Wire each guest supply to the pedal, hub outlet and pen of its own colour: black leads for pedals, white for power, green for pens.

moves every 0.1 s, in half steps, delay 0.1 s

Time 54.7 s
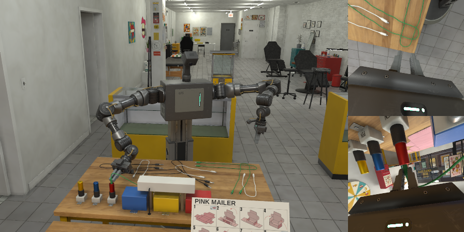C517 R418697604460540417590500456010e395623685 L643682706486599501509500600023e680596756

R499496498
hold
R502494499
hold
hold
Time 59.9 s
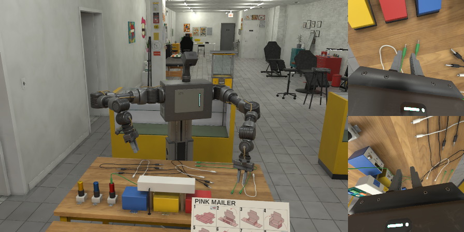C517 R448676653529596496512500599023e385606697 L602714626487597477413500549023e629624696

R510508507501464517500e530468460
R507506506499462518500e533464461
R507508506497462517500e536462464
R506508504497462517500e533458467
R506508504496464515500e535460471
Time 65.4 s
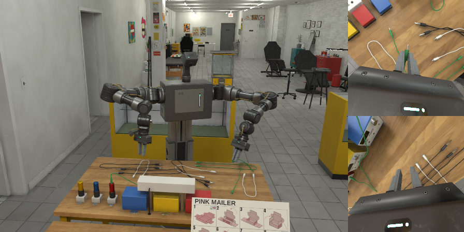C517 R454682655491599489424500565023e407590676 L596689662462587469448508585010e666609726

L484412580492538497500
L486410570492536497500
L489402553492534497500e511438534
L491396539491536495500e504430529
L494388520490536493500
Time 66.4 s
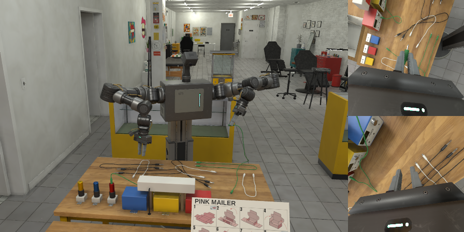C517 R454683655491599489424500565023e408590676 L593637681454586480506526596010e669579740

L497384499484532494500e479434516
L496388500480530496500
L496394500476528496500
L496398502472526495500
L496402502470524496500
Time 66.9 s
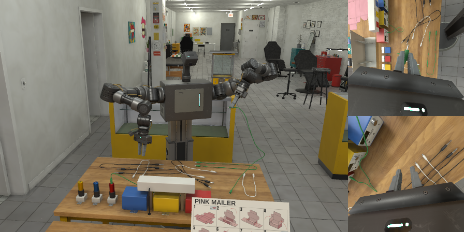C517 R454683655491599489424500565023e408589676 L592609681452585478532540586010e664565745

L494400501468524497500
L494402501466524498500e489464534
L494402501465524496500
L494400501464522494500
L494400501464520492500
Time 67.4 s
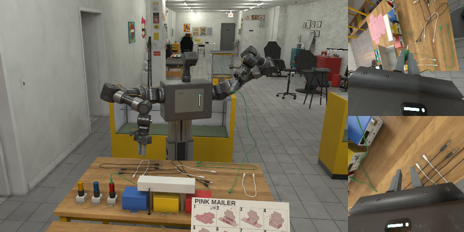C517 R454683655491599489424500565023e408590676 L591586681449579466548559565010e662558751

L494402501464520492500
L494402501464518492500
L494402501463516491500
L494400501462516489500e476464530
L495402502464516488500e476464530
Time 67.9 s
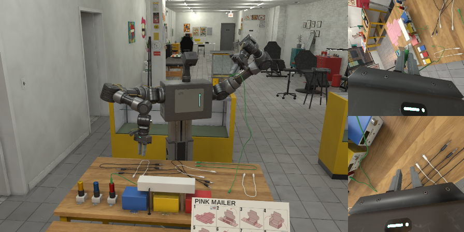C517 R454682655491599489424500565023e408590676 L589559681447569450562571532010e657548759

L495404502465514490500e477468528
L496412500466510489500
L496416500466510489500
L496422500469508490500
L496424500470508492500
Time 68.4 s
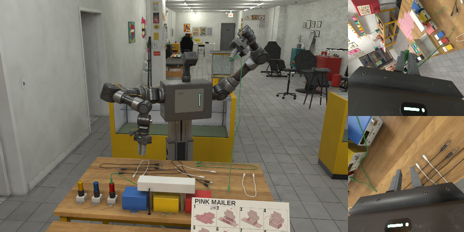C517 R454682655491599489424500565023e408590676 L588538681447558438571570506010e652542764

L496426500470506492500
L496426502469506490500
L496428502471504489500
L496426502471504489500
L496428500471502489500e479484503
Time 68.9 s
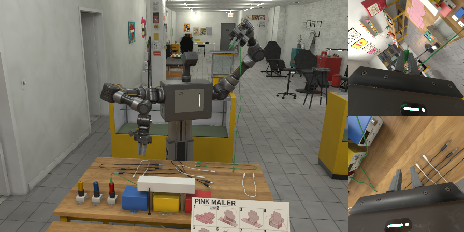C517 R454682655491599489424500565023e408590676 L587518682448544427577562483010e646536768

L496428500471502489500
L496436500474502492500
L496446502477502493500
L498460501482500495500e492494497
L500472500488500497500e492496493
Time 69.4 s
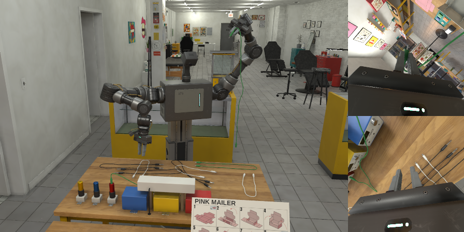C517 R454683655491599489424500565023e408590676 L586502682450531419581550469010e642533769

L500486500495500498500e497498493
R500500500 Le499500498
hold
hold
hold
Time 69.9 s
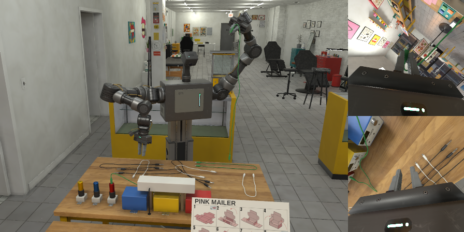C517 R454683655491599489424500565023e408590676 L586500682450529418581548467010e641533768

hold
hold
hold
hold
hold
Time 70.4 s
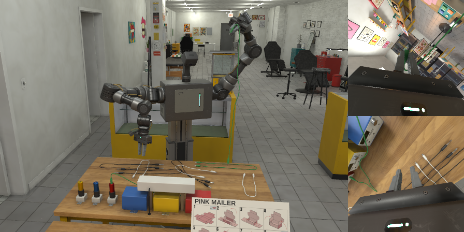C517 R454682655491599489424500565023e408589676 L586500682450529418581548467010e641533768

hold
hold
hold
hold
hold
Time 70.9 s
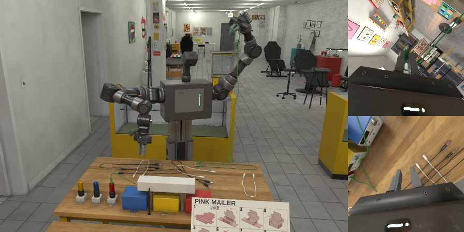C517 R454682655491599489424500565023e408589676 L586500682450529418581548467010e641533768

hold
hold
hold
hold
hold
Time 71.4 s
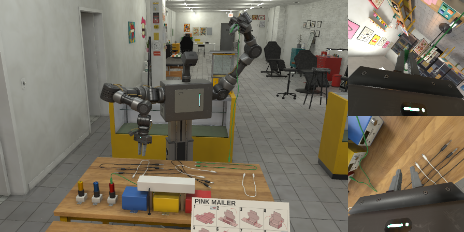C517 R454682655491599489424500565023e408589676 L586500682450529418581548467010e641533768

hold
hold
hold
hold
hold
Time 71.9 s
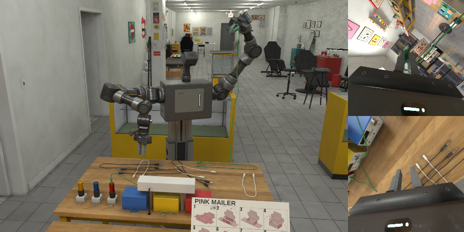C517 R454682655491599489424500565023e408589676 L586500682450529418581548467010e641533768

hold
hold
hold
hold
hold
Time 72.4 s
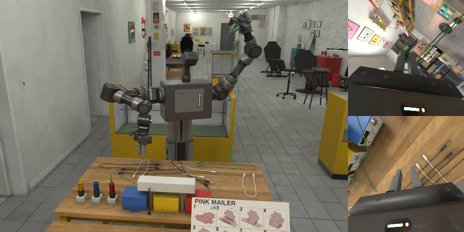C517 R454682655491599489424500565023e408589676 L586500682450529418581548467010e641533768

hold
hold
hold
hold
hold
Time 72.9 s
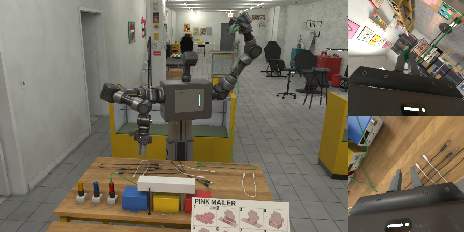C517 R454682655491599489424500565023e408589676 L586500682450529418581548467010e641533768

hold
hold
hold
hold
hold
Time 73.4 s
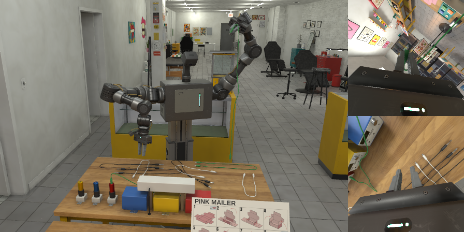C517 R454682655491599489424500565023e408589676 L586500682450529418581548467010e641533768

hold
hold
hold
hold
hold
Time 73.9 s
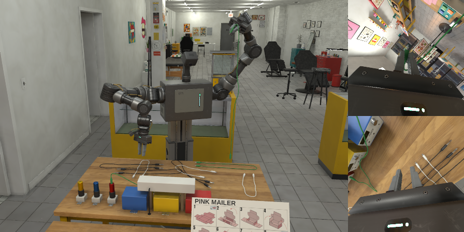C517 R454682655491599489424500565023e408589676 L586500682450529418581548467010e641533768

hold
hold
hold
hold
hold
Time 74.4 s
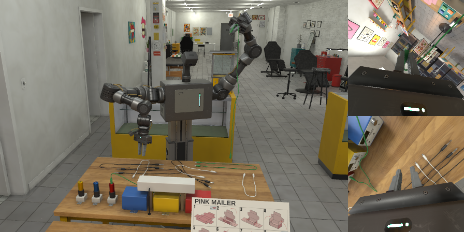C517 R454682655491599489424500565023e408589676 L586500682450529418581548467010e641533768

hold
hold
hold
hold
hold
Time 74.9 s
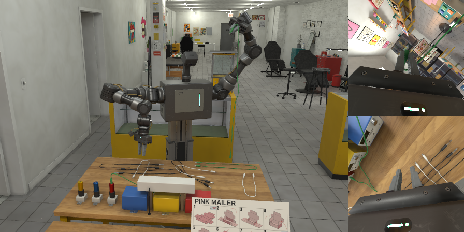C517 R454682655491599489424500565023e408589676 L586500682450529418581548467010e641533768

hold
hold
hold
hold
B500500499
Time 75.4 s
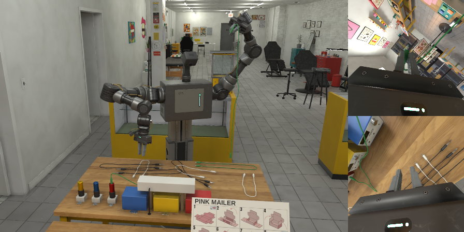C517 R454682655491599489424500565023e408589676 L586500682450529418581548467010e641533768

B500500494
B500500485
B500500475
B500500466
R496500502 L495500498 B500500457
